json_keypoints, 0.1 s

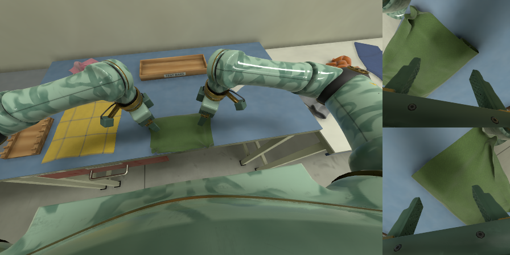R 394 -100 961, 10 15 -98, -90 44 -2, 80. L 395 102 960, 9 -15 -98, 90 44 2, 80. Base. Camera 126 -10 1365, 47 -7 -88, -15 -99 0
{"right": {"points": [382.7, -118.4, 1079.5, 439.2, -121.7, 962.4, 349.4, -77.9, 960.5]}, "left": {"points": [384.4, 119.3, 1078.1, 439.9, 123.7, 960.7, 350.5, 79.4, 959.2]}, "base": [0.0, 0.0, 0.000]}

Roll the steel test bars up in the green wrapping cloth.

{"right": {"points": [395.5, -118.3, 1081.0, 451.9, -113.8, 964.0, 356.9, -82.9, 962.1]}, "left": {"points": [396.8, 119.5, 1079.6, 453.7, 116.0, 962.2, 355.9, 84.6, 960.7]}}
